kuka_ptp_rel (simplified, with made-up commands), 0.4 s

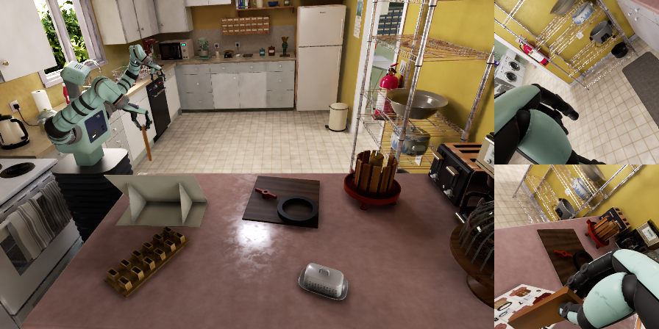R joints 106 75 -67 57 133 -101 23, 565 -398 440, 0 0 -100, 95 30 0, 5, tips 13 30 103, 21 47 105, 5 49 104. L joints 103 100 -48 114 146 -133 105, 360 351 455, 0 1 -100, -96 -29 0, 39, tips 13 -4 105, 13 -75 105, 5 -36 62. Torso joints 319. Base. Camera 1113 -1461 879, -11 86 -50, 99 9 -5

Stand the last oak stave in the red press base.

R: PTP_REL {A1 -0.13, A2 -0.19, A3 0.03, A4 -0.51, A5 0.02, A6 0.01, A7 -0.35}
R: GRIP(0.0)
R: SET_middle({middle_x 0.4, middle_y 0.9, middle_z 1.2})
L: PTP_REL {A1 0.12, A2 -0.45, A3 -0.15, A4 -0.15, A5 -0.05, A6 -0.24, A7 0.34}
SET_base({forward -5.9, left 113.6, turn_left 0.03})
